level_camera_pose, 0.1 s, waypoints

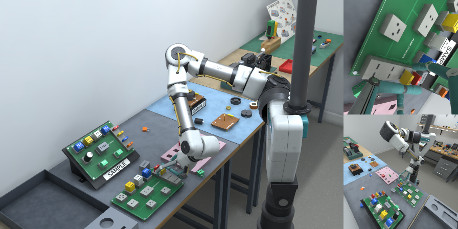R -47 1079 1309, -55 74 38, -59 -67 46, 57, tips 0 38 173, 30 16 199, -30 16 199. Base. Camera 1118, -1 52 86, 100 2 0
R488770577445574538441433546057t500500500i500500500m500500500 B500500500

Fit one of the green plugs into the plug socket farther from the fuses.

R488770577446574539441433546051i495499500m504499500
